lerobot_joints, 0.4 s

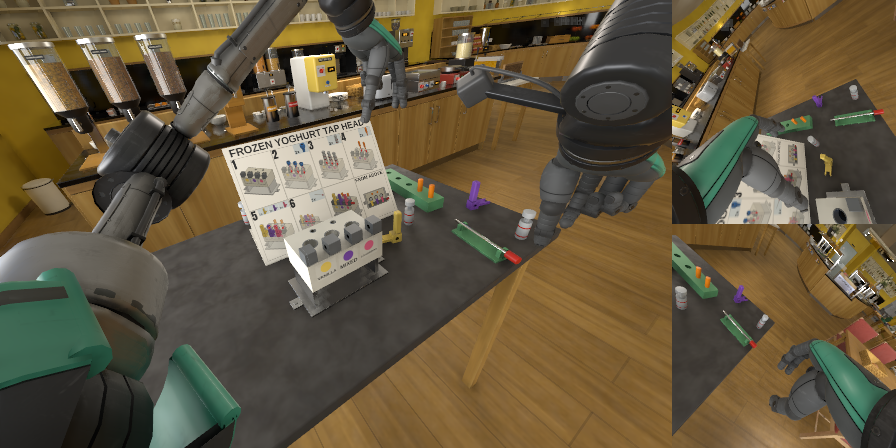R joints 117 18 -86 101 69 -98 92, 501 30 230, 5 1 -100, 98 -21 5, 40, tips 15 19 125, 24 74 125, 6 74 125, -10 40 66, -22 39 60. L joints 111 55 -64 84 76 -93 25, 580 315 339, 1 0 -100, -100 1 -1, 96, tips 15 12 123, 24 -105 124, 6 -106 125, -10 -40 71, -22 -39 65. Torso joints 220. Base. Head 39 28. Camera 139 58 438, 61 56 -56, 63 -77 -10
{"right_j1.pos": 116.9, "right_j2.pos": 18.4, "right_j3.pos": -86.1, "right_j4.pos": 101.1, "right_j5.pos": 68.9, "right_j6.pos": -97.7, "right_j7.pos": 91.6, "right_grip.pos": 42, "right_thumb_x.pos": 14.5, "right_thumb_y.pos": 19.3, "right_thumb_z.pos": 124.6, "right_index_x.pos": 23.7, "right_index_y.pos": 74.2, "right_index_z.pos": 125.4, "right_middle_x.pos": 6.5, "right_middle_y.pos": 74.4, "right_middle_z.pos": 125.1, "right_ring_x.pos": -9.9, "right_ring_y.pos": 39.9, "right_ring_z.pos": 66.0, "right_little_x.pos": -21.5, "right_little_y.pos": 38.6, "right_little_z.pos": 59.7, "left_j1.pos": 110.9, "left_j2.pos": 55.2, "left_j3.pos": -64.0, "left_j4.pos": 84.3, "left_j5.pos": 75.5, "left_j6.pos": -93.3, "left_j7.pos": 25.0, "left_grip.pos": 100, "left_thumb_x.pos": 15.1, "left_thumb_y.pos": 12.3, "left_thumb_z.pos": 123.0, "left_index_x.pos": 24.0, "left_index_y.pos": -105.4, "left_index_z.pos": 124.4, "left_middle_x.pos": 5.9, "left_middle_y.pos": -106.2, "left_middle_z.pos": 125.3, "left_ring_x.pos": -10.1, "left_ring_y.pos": -39.7, "left_ring_z.pos": 70.8, "left_little_x.pos": -21.7, "left_little_y.pos": -39.0, "left_little_z.pos": 64.5, "t1.pos": 219.6, "forward.pos": 0.0, "left.pos": 0.0, "turn_left.pos": 0.0, "pan.pos": 39.4, "tilt.pos": 27.5}

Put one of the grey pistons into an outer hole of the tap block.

{"right_j1.pos": 116.9, "right_j2.pos": 18.3, "right_j3.pos": -86.1, "right_j4.pos": 101.1, "right_j5.pos": 68.9, "right_j6.pos": -97.8, "right_j7.pos": 91.6, "right_grip.pos": 41, "right_thumb_x.pos": 14.6, "right_thumb_y.pos": 19.1, "right_thumb_z.pos": 124.6, "right_index_x.pos": 23.6, "right_index_y.pos": 73.9, "right_index_z.pos": 125.4, "right_middle_x.pos": 6.5, "right_middle_y.pos": 74.5, "right_middle_z.pos": 125.1, "right_ring_x.pos": -9.9, "right_ring_y.pos": 39.9, "right_ring_z.pos": 65.5, "right_little_x.pos": -21.3, "right_little_y.pos": 38.6, "right_little_z.pos": 59.8, "left_j1.pos": 110.5, "left_j2.pos": 58.0, "left_j3.pos": -63.1, "left_j4.pos": 84.8, "left_j5.pos": 76.2, "left_j6.pos": -93.4, "left_j7.pos": 21.9, "left_grip.pos": 84, "left_thumb_x.pos": 15.1, "left_thumb_y.pos": 1.2, "left_thumb_z.pos": 124.2, "left_index_x.pos": 24.0, "left_index_y.pos": -90.2, "left_index_z.pos": 125.1, "left_middle_x.pos": 5.9, "left_middle_y.pos": -94.1, "left_middle_z.pos": 125.3, "left_ring_x.pos": -10.1, "left_ring_y.pos": -39.8, "left_ring_z.pos": 65.9, "left_little_x.pos": -20.7, "left_little_y.pos": -39.1, "left_little_z.pos": 60.1, "t1.pos": 219.6, "forward.pos": 0.0, "left.pos": 0.1, "turn_left.pos": 0.0, "pan.pos": 39.3, "tilt.pos": 27.5}
